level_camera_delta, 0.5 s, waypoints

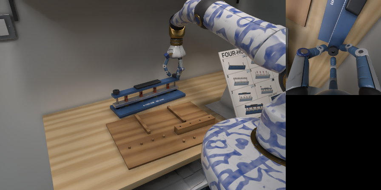R 151 377 993, -1 100 0, -40 0 91, 39, tips 0 -27 146, 24 14 146, -24 13 147. Base. Camera 488, -2 44 90, 100 4 0

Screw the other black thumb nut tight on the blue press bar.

R499500500501387500501i500500500m500500500 B500500500
